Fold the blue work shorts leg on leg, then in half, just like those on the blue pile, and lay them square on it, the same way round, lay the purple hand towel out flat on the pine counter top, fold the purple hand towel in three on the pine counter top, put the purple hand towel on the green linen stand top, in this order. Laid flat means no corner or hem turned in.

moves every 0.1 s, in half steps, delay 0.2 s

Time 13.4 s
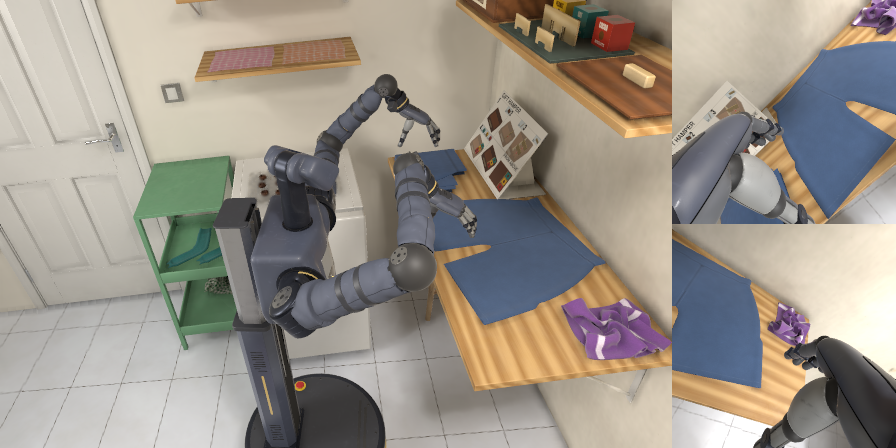C536 R557702513500600500600500493096t515488623i521606624m504606625r487607622l472604602e525664435 L553696624500600500400500507096t515512623i521394624m504394625r487393622l472396602e478704650

hold
L498504509500492500500
L494508524500478500500
L491512536500470500500
L492512539500468500500
L492512539500468500500
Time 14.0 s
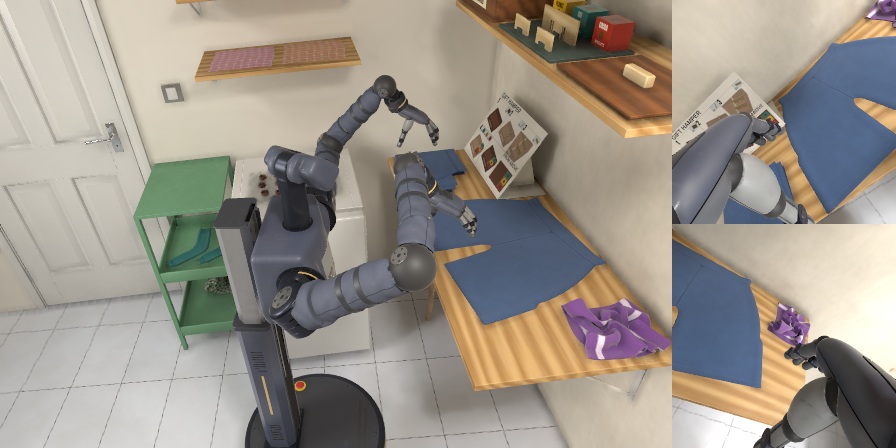C536 R558702513500600500600500493096t515488623i521606624m504606625r487607622l472604602e525664435 L552697628500600500400500497096t515512623i521394624m504394625r487393622l472396602e478705650

L491514537500468500500
L491514536502470499500
L491512537502470501500
L491512537501468502500
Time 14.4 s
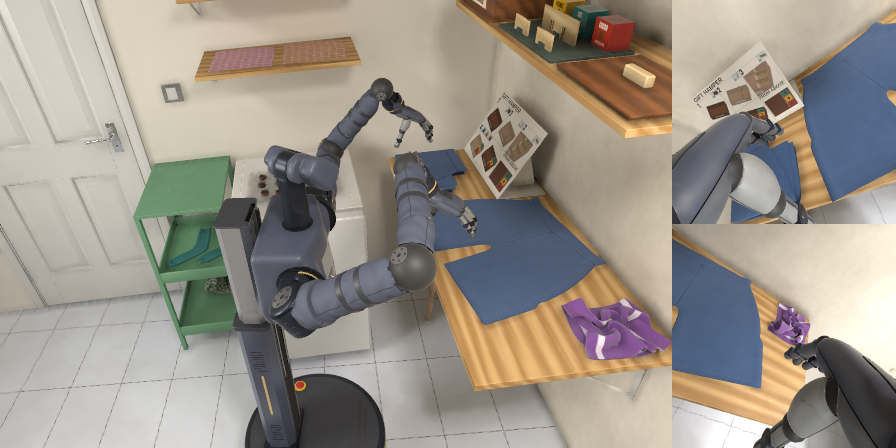C536 R557702513500600500600500493096t515488623i521606624m504606625r487607622l472604602e525664435 L550700636500600499404500474096t515512623i521394624m504394625r487393622l472396602e478711651

L491512537500468500500
L491512537500468500500
L491512537502468499500
L491514537502468501500e486502502
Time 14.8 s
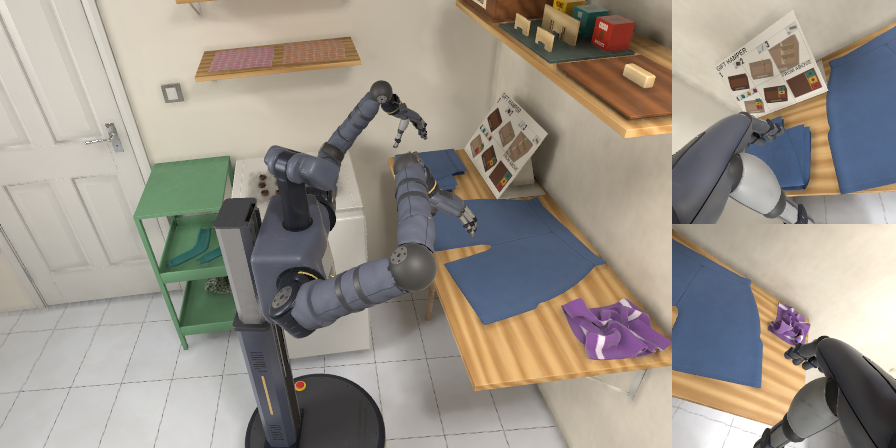C536 R557702513500600500600500493096t515488623i521606624m504606625r487607622l472604602e525664435 L548703644500600500412500452096t515512623i521394624m504394625r487393622l472396602e479715651

L491514537501468502500e480494503
L492512539500468500500e480492503
L491512537500468500500e484496502
L491512537502468499500e486494502
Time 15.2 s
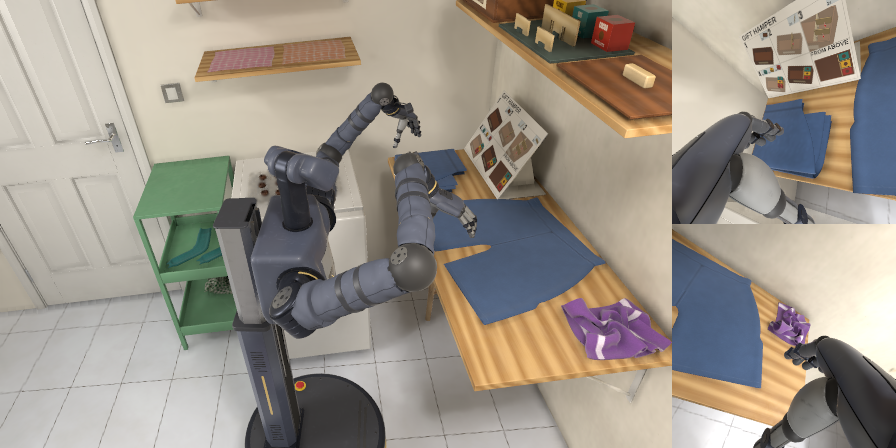C536 R557702513500600500600500493096t515488623i521606624m504606625r487607622l472604602e525664435 L547706652500600500426500432096t515512623i521394624m504394625r487393622l472396602e477716651

Re500498500 L491514537502468499500e486492502
Re498502501 L493514537500468500500e486490502
L493514537501470502500e490492503
Re499500498 L491512537501470502500e492490500
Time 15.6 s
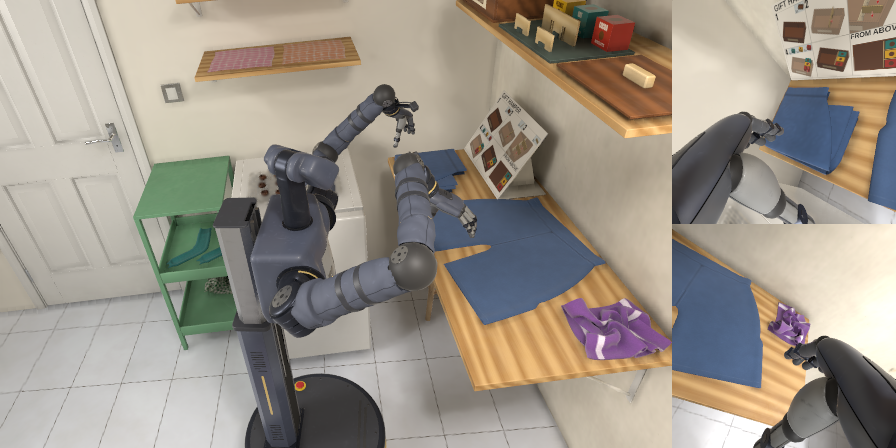C536 R557702513500600500600500493096t515488623i521606624m504606625r487607622l472604602e525664435 L545708661500600500444500417096t515512623i521394624m504394625r487393622l472396602e473715651

L491514537500468500500e490492503
L493512529500476500500e494496502
L497504513e497498503
hold
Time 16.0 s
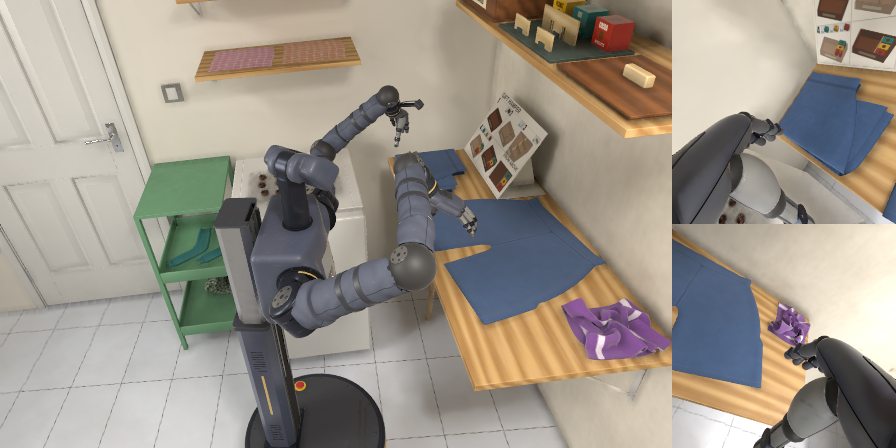C536 R557701513500600500600500493096t515488623i521606624m504606625r487607622l472604602e524664435 L543711669500600500465500406096t515512623i521394624m504394625r487393622l472396602e471713651

hold
hold
hold
R493508506500490500500t500505501i500496501m500495500r500495500l500497502 L509506479502514499500t500495501i500504501m500505500r500505500l500503502
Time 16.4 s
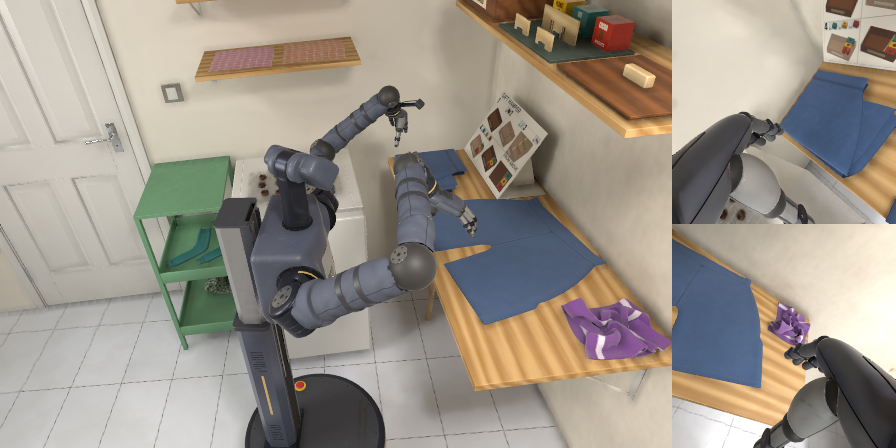C536 R557702513500600500600500493096t515488623i521606624m504606625r487607622l472604602e525664435 L543711670500600500467500406096t515512623i521394624m504394625r487393622l472396602e471712651

R489516513500482500500t500512501i500488501m500488500r500488500l500491505 L520512458502528499500t500489501i500512501m500512500r500512500l500509505
R488518516500478500500t500512501i500486501m500488500r500488500 L524514448504534501500t500488501i500514501m500512500r500512500
R488518516500478500500t500512500i500489500m500488500r500488500l501491504 L524514450504534501500t500487500i500511500m500512500r500512500l501509504e499508498
R490520515500478500500t500508500r500494500l501492503 L525514452502534499500m500507500r500506500l501508503e501510498
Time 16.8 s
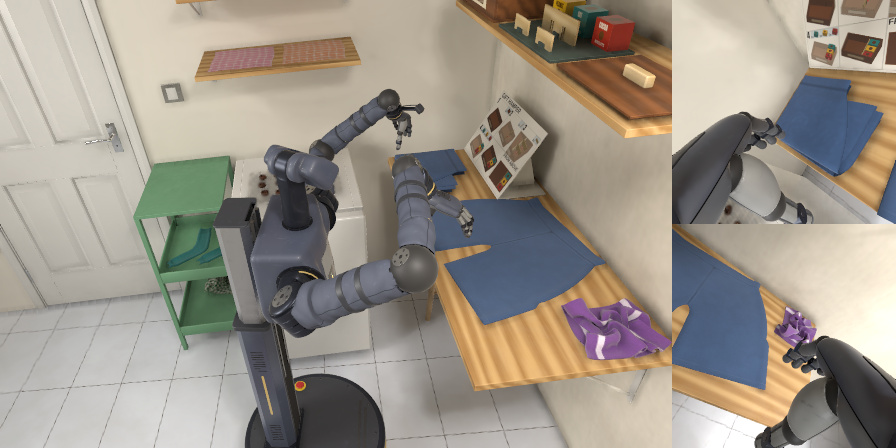C536 R556703515500600500600500500091t515494624i521599626m504600625r488600622l472601604e525665434 L545713665500600501457501410091t515506624i521401626m504400625r488399622l472399604e470713651

R488520516500478500500t500510500i500496500m500497500r500494500 L525514452502534499500t500490500i500504500m500503500r500507500e501512498
R488518516500478500500t500503500i500498500m500497500r500497500l500499501 L525514452502534499500t500497500i500502500m500503500r500503500l500501501e500508500
R488518516502478499500t500502500m500499500r500496500l500497500 L524514450502534499500t500498500m500501500r500504500l500503500e502508499
R488518516502478499500t501515499i500492500m500495500l500497500e505512495 L524516450502534499500t501485499i500508500m500505500l500503500e504510499
